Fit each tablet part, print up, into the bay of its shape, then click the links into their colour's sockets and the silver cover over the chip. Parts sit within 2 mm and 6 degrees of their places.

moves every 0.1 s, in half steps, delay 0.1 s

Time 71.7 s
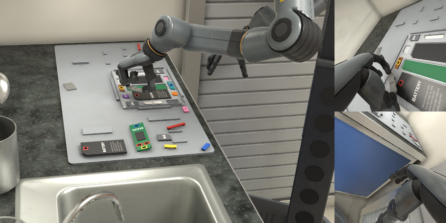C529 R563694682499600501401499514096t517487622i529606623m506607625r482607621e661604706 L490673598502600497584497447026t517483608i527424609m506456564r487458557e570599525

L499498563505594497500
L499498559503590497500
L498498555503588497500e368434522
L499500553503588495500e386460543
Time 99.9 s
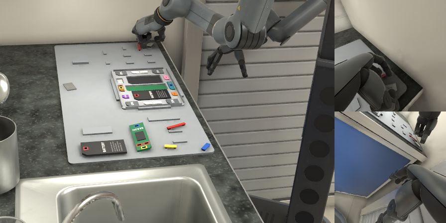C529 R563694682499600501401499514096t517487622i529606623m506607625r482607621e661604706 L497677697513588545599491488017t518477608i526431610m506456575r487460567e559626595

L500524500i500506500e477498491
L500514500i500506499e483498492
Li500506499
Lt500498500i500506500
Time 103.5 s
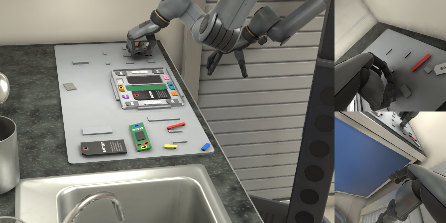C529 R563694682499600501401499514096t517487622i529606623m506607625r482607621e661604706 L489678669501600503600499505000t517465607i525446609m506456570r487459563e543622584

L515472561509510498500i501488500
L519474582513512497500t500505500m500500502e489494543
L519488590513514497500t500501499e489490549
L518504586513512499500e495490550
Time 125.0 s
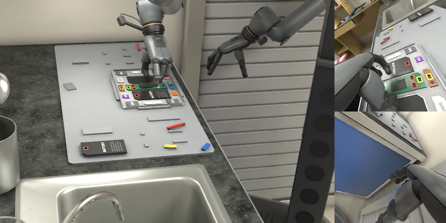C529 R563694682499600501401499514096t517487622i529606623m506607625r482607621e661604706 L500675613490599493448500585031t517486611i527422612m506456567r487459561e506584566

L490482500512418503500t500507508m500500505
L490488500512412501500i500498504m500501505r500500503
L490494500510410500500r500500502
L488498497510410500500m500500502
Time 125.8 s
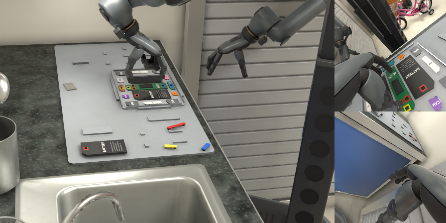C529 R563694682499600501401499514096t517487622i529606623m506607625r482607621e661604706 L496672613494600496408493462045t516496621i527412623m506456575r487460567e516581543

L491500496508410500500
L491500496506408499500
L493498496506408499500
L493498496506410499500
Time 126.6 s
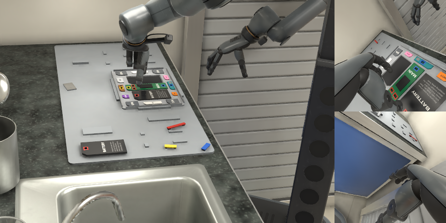C529 R563695682499600501401499514096t517487622i529606623m506607625r482607621e661604706 L492670611500600498516498401045t516496621i527412623m506456575r487460567e535576524

L500492502504442501500
L500496498502462500500
L500500500502480500500
L500502502500492502500
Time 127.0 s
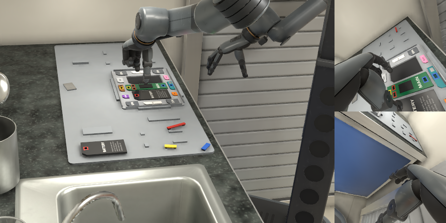C529 R563694682499600501401499514096t517487622i529606623m506607625r482607621e661604706 L492669612501600500547499412045t516496621i527412623m506456575r487460567e546584522

hold
hold
hold
Le514516501
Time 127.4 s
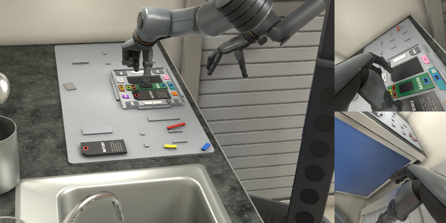C529 R563694682499600501401499514096t517487622i529606623m506607625r482607621e661604706 L492669612500600499547499412045t516496621i527412623m506456575r487460567e547585522

Le532536505
Le545550512
Le551556517
Le554558524
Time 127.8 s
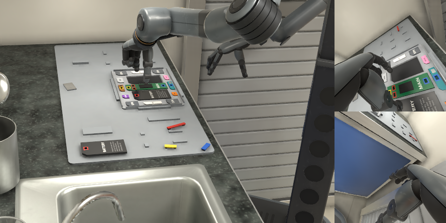C529 R563694682499600501401499514096t517487622i529606623m506607625r482607621e661604706 L492669612501600500547499412045t516496621i527412623m506456575r487460567e556595524

Le554560532
L498500500e555560541
Le555560549
L500500500e554558555
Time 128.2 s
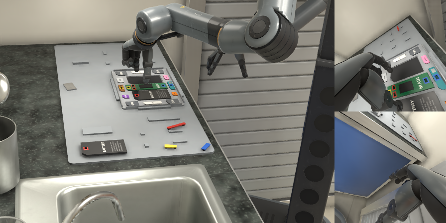C529 R563694682499600501401499514096t517487622i529606623m506607625r482607621e661604706 L492669612501600500547500412045t516496621i527412623m506456575r487460567e565605530

Le552556562
Le548552570
L500500500e545546577
Le541542585
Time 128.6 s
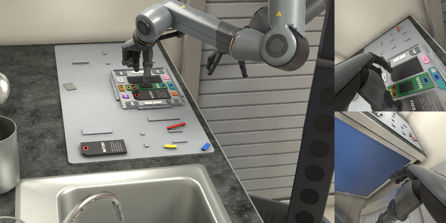C529 R563694682499600501401499514096t517487622i529606623m506607625r482607621e661604706 L492669612500600500547500412045t516496621i527412623m506456575r487460567e578619548

L500500498e530532576
Le515516542
L500500500
hold
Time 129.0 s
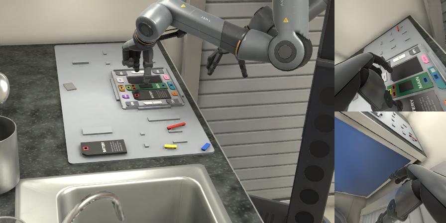C529 R563695682499600501401499514096t517487622i529606623m506607625r482607621e661604706 L492669612500600500547500412045t516496621i527412623m506456575r487460567e583623558

hold
hold
L496500483
L490502461500502500500
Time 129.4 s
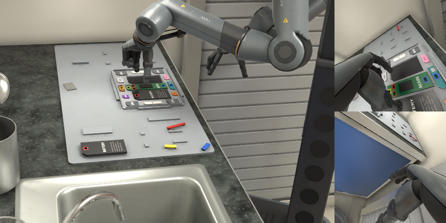C529 R563695682499600501401499514096t517487622i529606623m506607625r482607621e661604706 L492669610500600500547499412045t516496621i527412623m506456575r487460567e583623557

L485504429500504500500
L482504406500504500500
L477502389500506500500e491480459
L475500380500506500500e484480460
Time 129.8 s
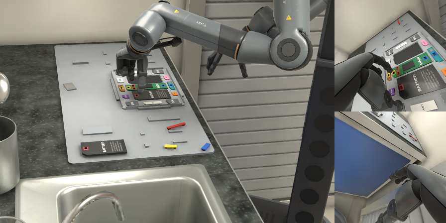C529 R563694682499600501401499514096t517487622i529606623m506607625r482607621e661604706 L489670595500600500544499410045t516496621i527412623m506456575r487460567e582621551

L475500380500506500500e480478459
L475500380500506498500e476478460
L474500378500506498500e469476463
L474500378500506500500e466476466
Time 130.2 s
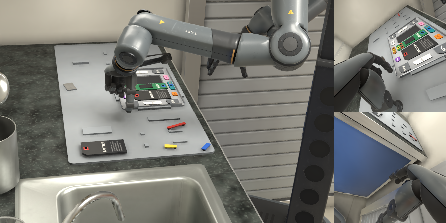C529 R563694682499600501401499514096t517487622i529606623m506607625r482607621e661604706 L482670565501600500539500408045t516496621i527412623m506456575r487460567e576615540

L473500379498506500500e461476471
L475500382498506500500
L477502391
L480508404500504500500
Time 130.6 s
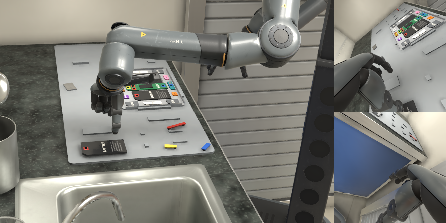C529 R563694682499600501401499514096t517487622i529606623m506607625r482607621e661604706 L477670539500600500536500407045t516496621i527412623m506456575r487460567e566609534

L487514430
L489518455498502500500
L496512479
hold
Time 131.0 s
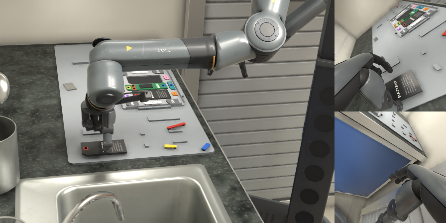C529 R563694682499600501401499514096t517487622i529606623m506607625r482607621e661604706 L474673528501600501534500406045t516496621i527412623m506456575r487460567e559607533

L502500500
hold
hold
hold
L498522500t501495494i500504493
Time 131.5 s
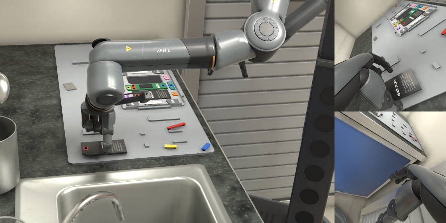C529 R563694682499600501401499514096t517487622i529606623m506607625r482607621e661604706 L475673528501600500534500406045t516496621i527412623m506456575r487460567e559607533

L498540498t501495493
L500530500t501495493i500504493
L500512500t500496493i500504493
Lt500495493i500505493
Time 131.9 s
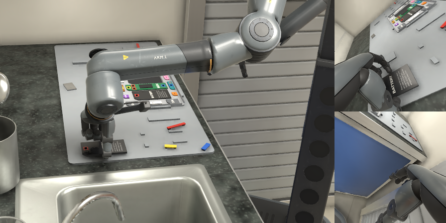C529 R563694682499600501401499514096t517487622i529606623m506607625r482607621e661604706 L474679527501600500534500406037t518490614i527418615m506456575r487460567e557607534

L500500500t500495495i500505495
Lt500495497i500499502
Lt500499501i500502501
Lt500497501i500505500m500500498r500500498
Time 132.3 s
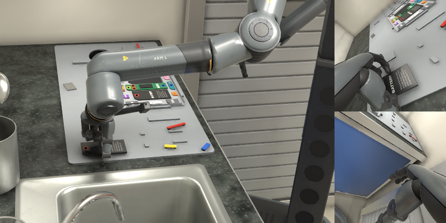C529 R563694682499600501401499514096t517487622i529606623m506607625r482607621e661604706 L474679527501600500534500406030t518485608i527421611m506456575r487460567e557607534

Li500505498m500500497r500500497
L500498500m500500497
L502492502t500495499i500504499m500500497r500500497
L504482517i500505499m500500497r500500497
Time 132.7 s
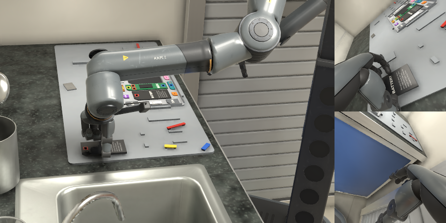C529 R563695682499600501401499514096t517487622i529606623m506607625r482607621e661604706 L474679527501600500534500406030t517486610i527422610m506456572r487460564e558607534

L508474539500500498500t501494499m500500497
L514476568501500496500t501493499i500506498m500500497r500500497
L518482594499500494500
L523490611499500494500t501492499i499508498m500500497r500499498
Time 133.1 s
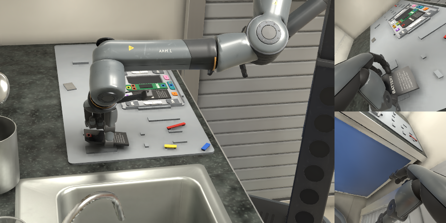C529 R563694682499600501401499514096t517487622i529606623m506607625r482607621e661604706 L477674539503600500534499406030t517486609i527422610m506456568r487460560e565610535

L523496620501500494500
L525500622501500494500m500500497r500499498
L525500622502500492500
L524500624502500492500
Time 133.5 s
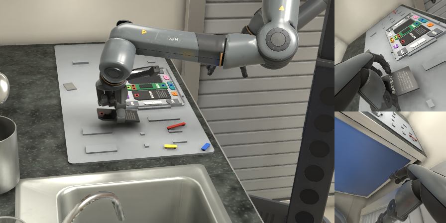C529 R563694682499600501401499514096t517487622i529606623m506607625r482607621e661604706 L482673565508600499534497406030t517486610i527422610m506456565r487459558e571614540

L522498624501500494500m500499499r500499499
L523498622501502494500e502524539
L525500622501500494500
L524500624501500494500
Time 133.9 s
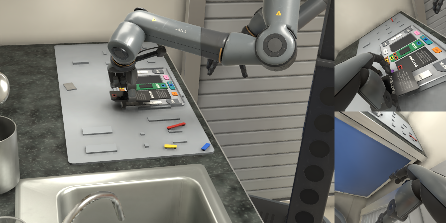C529 R563694682499600501401499514096t517487622i529606623m506607625r482607621e661604706 L487673592513599500533496406031t517486610i527422610m506455564r486458557e571619548

L523500622501500494500
L521504611501500494500
L519508598501500494500
L515514573
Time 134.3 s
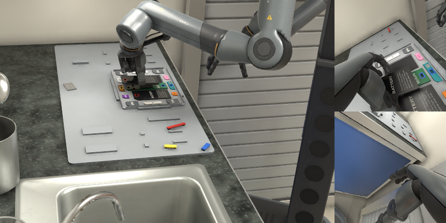C529 R563694682499600501401499514096t517487622i529606623m506607625r482607621e661604706 L492674617518598500533494406031t517486610i527422610m506455564r486457557e568623557

L509518545500500498500
L506512520e500506518
L501504504
L500500500500500500500
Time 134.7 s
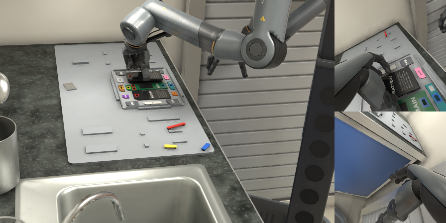C529 R563694682499600501401499514096t517487622i529606623m506607625r482607621e661604706 L494677626519598500533494406031t517486610i527422610m506455564r486457557e568625561

hold
L500500500
L500506500497496503500
L502512500495494505500
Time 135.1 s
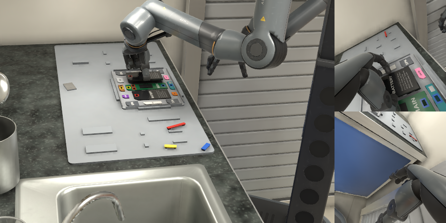C529 R563695682499600501401499514096t517487622i529606623m506607625r482607621e661604706 L494677626518598499534493406031t517486610i527422610m506455564r486457557e569625561

L502510500495496505500
L502506500
L502504502
L503502505
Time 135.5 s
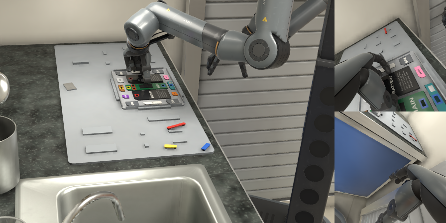C529 R563694682499600501401499514096t517487622i529606623m506607625r482607621e661604706 L494679626516599497536492407031t517486610i527422610m506455564r486457557e570625562

L502502502505500497500
L500502500511500496500t502491498
hold
hold
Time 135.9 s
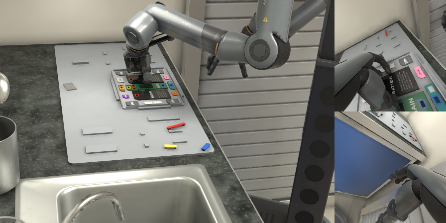C529 R563694682499600501401499514096t517487622i529606623m506607625r482607621e661604706 L495679626518598502536496407031t516486610i527423610m506455564r486457557e570625561

hold
L498500500t501495499i499504499
Lt500500501i500501500
Lt500501502i500499502
Lt500502502i500498503
L500496498t500502502i500497503
L500492498t500502502
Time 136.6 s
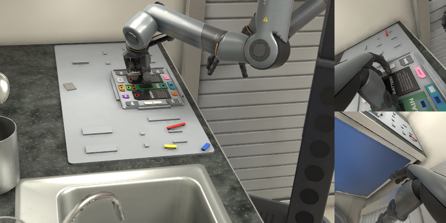C529 R563694682499600501401499514096t517487622i529606623m506607625r482607621e661604706 L494679626518598502536495407032t517487611i527421612m506455564r486457557e570625561

L502482500i500499501m500500501
L502476500i500499501m500501505r500501505
L500476500t500501500i500499501m500502507r500502506
L500480500i500499500m500501508r500502507
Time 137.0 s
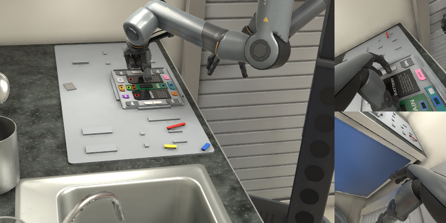C529 R563694682499600501401499514096t517487622i529606623m506607625r482607621e661604706 L495675626518598502536496407034t517488613i527419614m506456567r487458559e570625561

L500488500m500500506r500501505
L500496500
Lt501500500m500500502r500500502
hold
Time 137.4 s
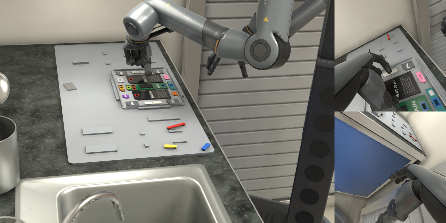C529 R563694682499600501401499514096t517487622i529606623m506607625r482607621e661604706 L495673626518598502536495407035t517489613i527419614m506457574r487460566e570625560

L502500498500502500500t501497496i500502496m500500501r500500501
L508494483502512500500t500492495i499508495
L516490465503526503500t500488496i499512496
L530494437507544506500t500489498i499511498
L540498412509560506500t500496499i499506499e503472437
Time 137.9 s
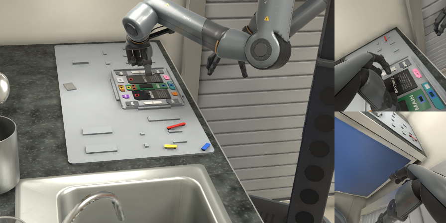C529 R563695682499600501401499514096t517487622i529606623m506607625r482607621e661604706 L497672621516599502522498403021t517480608i526428609m506456575r487460567e570622553

L549500398509572506500t500499500i500505500e500466434
L553500391511580506500e496460434
L553500389509582506500t500499500e495458438
L553500389507582506500t500497500
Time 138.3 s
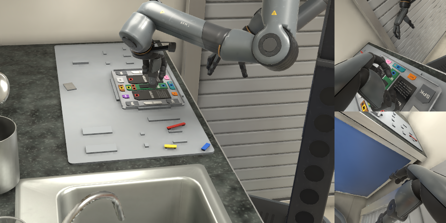C529 R563694682499600501401499514096t517487622i529606623m506607625r482607621e661604706 L508672598511599502468505405015t517477608i526434609m506456575r487460567e571614539

L553500387505582505500t500500499
L556500385505582505500t500498499i500503499m500500499r500500499e496436436
L555500387505582505500t500498500i500499500m500499500r500500501e493420431
L555500387503582505500t500498500i500501500m500499500r500500499e489404430
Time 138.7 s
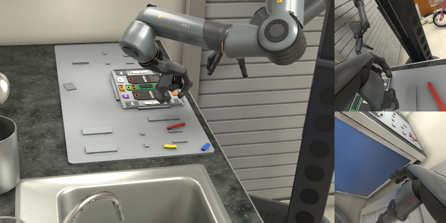C529 R563695682499600501401499514096t517487622i529606623m506607625r482607621e661604706 L519671574506600501419506442012t517475607i526436609m506456574r487460566e570600525

L556500385501582504500i500498500m500500501r500500501e496404442
L557500388501580504500t500499500
L554504395499574504500i500499500
L547508408499566504500
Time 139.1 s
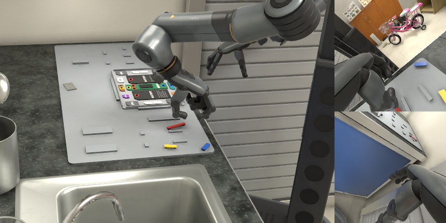C529 R563694682499600501401499514096t517487622i529606623m506607625r482607621e661604706 L532671549503600501400503498012t518473608i526434609m506456575r487460567e572580514

L533514432500550502500
L520518457498532502500
L509512479498516502500
hold
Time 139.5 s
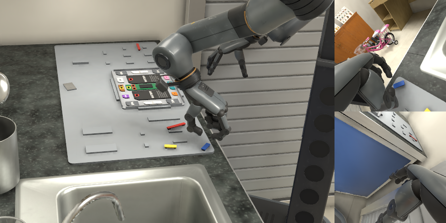C529 R563694682499600501401499514096t517487622i529606623m506607625r482607621e661604706 L538675536501600501405501530011t518473608i526434609m506456575r487460567e574573512

hold
L500500500
L500502500t500497500i500503500
L498516498t500495500i500505500
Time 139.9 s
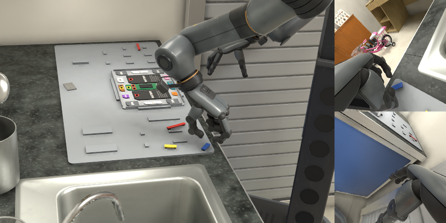C529 R563694682499600501401499514096t517487622i529606623m506607625r482607621e661604706 L538675536501600500405501531011t518473608i526434609m506456575r487460567e574573512

L498528498
L500524500i500505500
L500512502i500505500
L500504500t500499500i500505500
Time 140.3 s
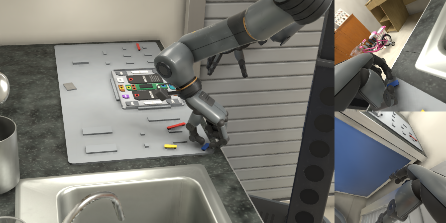C529 R563694682499600501401499514096t517487622i529606623m506607625r482607621e661604706 L538679536501600500405501531003t518468608i525441609m506456575r487460567e573577513

Lt500498500i500505500
Lt500497500i500505500
L500500500t500496500i500505500
Lt500500499i500501499
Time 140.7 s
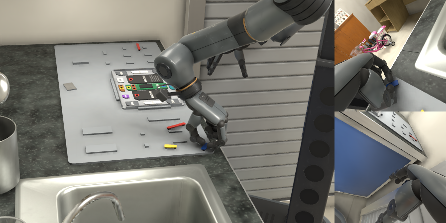C529 R563694682499600501401499514096t517487622i529606623m506607625r482607621e661604706 L538679536501600500405501531000t517467608i525446610m506456575r487460567e573577513

Lt500497498i500503498m500500499r500500499
L500496500t501495497i500504496m500500497r500500497
L499490504500498500500i500504497
L494482517500486500500t501494498i500505498m500500497r500500497
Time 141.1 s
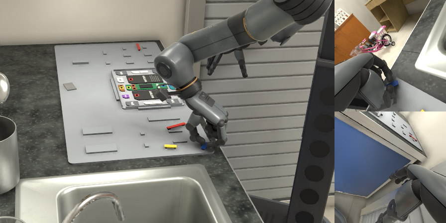C529 R563694682499600501401499514096t517487622i529606623m506607625r482607621e661604706 L538679536501600500405501531000t517467608i525446609m506456573r487460565e573576513

L488476536500468500500i500505498m500500497r500500497
L479474567500446500500m500500497r500500497
L470478592500428500500
L462486606500414500500m500500497r500500497
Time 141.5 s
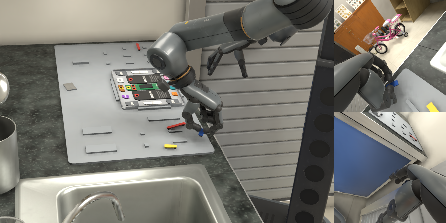C529 R563694682499600501401499514096t517487622i529606623m506607625r482607621e661604706 L533673550500600500400500493000t517466608i525446610m506456570r487460562e574582515

L461496614502406500500e515572534
L460500618502404500500e522572540
L462500619502404500500m500500497r500499498e528564541
L462500617502404500500e533558544
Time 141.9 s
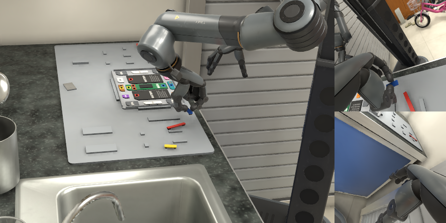C529 R563694682499600501401499514096t517487622i529606623m506607625r482607621e661604706 L525673575500600500429500429000t517466608i525446610m506456567r487459559e578597523

L462500617502404500500e540556550
L462500619502404502500m500499498r500499499e547556557
L462502617500404502500e551558568
L466506607502410502500e550556581
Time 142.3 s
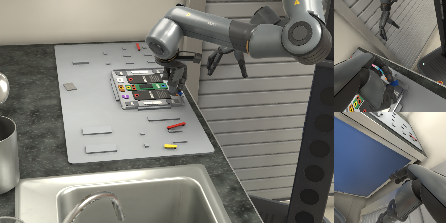C529 R563694682499600501401499514096t517487622i529606623m506607625r482607621e661604706 L516673600501600499494499400000t517466608i525446610m506455564r487458557e587610535

L471510596502422502500e550552591
L478516571502444502500
L485518548499464504500
L493514523500482502500
